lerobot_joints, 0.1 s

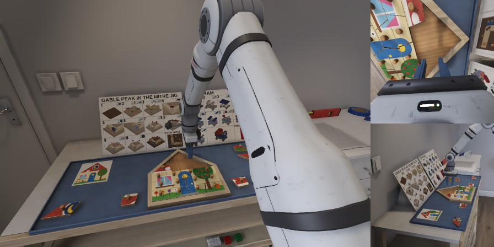R joints -4 45 96 0 39 -84, 630 42 73, 0 0 -100, 100 -3 0, 30. Torso joints 530. Camera 22 165 548, 87 -15 -47, -17 -98 -1
{"j1.pos": -4.2, "j2.pos": 44.6, "j3.pos": 96.1, "j4.pos": 0.1, "j5.pos": 39.2, "j6.pos": -84.1, "grip.pos": 28, "t1.pos": 530.3}

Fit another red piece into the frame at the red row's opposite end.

{"j1.pos": 1.5, "j2.pos": 45.8, "j3.pos": 93.5, "j4.pos": -0.2, "j5.pos": 40.5, "j6.pos": -89.5, "grip.pos": 28, "t1.pos": 530.3}
